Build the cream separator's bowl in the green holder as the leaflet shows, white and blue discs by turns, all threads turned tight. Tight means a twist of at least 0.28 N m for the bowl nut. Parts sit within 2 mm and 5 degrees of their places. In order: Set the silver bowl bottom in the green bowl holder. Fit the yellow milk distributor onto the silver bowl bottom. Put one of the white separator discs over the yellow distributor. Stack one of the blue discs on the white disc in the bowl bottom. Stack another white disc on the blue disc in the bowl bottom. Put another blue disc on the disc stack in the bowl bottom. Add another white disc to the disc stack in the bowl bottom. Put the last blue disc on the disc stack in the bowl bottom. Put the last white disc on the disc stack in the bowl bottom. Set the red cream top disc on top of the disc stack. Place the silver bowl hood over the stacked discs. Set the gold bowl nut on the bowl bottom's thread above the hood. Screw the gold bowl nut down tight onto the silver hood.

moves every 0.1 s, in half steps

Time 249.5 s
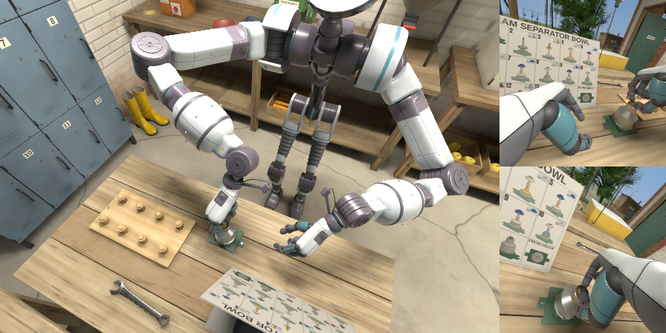C552 R483693340500600500432500427003t523542633i527575636m509554584e424600439 L529697330436571530543500590019t521470653i522415655m509446593e682680377

R500500500500510500500e507494489
R501500502500512500500t504515492i503484491m500501499
R500500503501510502500
Rt504516492i503483491m500500499
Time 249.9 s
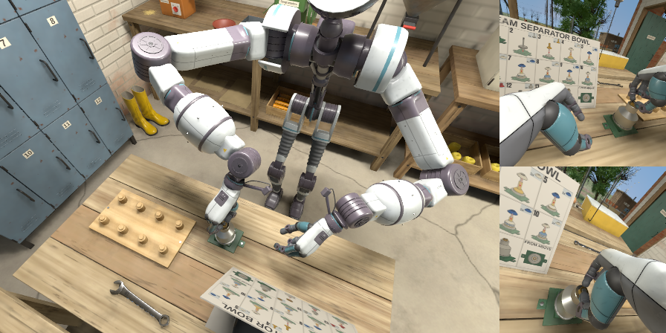C552 R483693340500600500427500432003t523542633i527575636m509555582e425599438 L530697329436571530543500590019t521470653i522415655m509446593e682680377

R500500500500504500500
Rt504517492i503482490m500500499
Rt505518491
hold
R500502503500502500500t505519490i504481488m500500499
